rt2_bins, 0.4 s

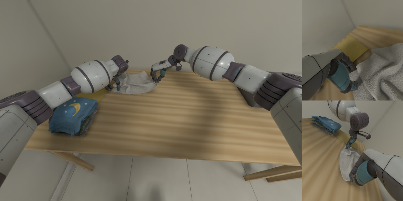R 857 -41 879, 4 11 -99, 27 96 11, 0, tips 17 49 153, 26 59 153, 6 68 155. L 859 283 802, -1 -5 -100, -24 -97 5, 44, tips 21 -26 153, 30 -90 155, 6 -91 154. Base. Head 0 49. Camera 212 0 1395, 66 0 -75, 0 -100 0

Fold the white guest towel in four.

0 128 128 128 128 128 128 255 128 128 128 128 128 128 128 128 128 128 128 126 130 128 127 160 128 128 128 128 128 128 128 128 128 128 128 128 128 128
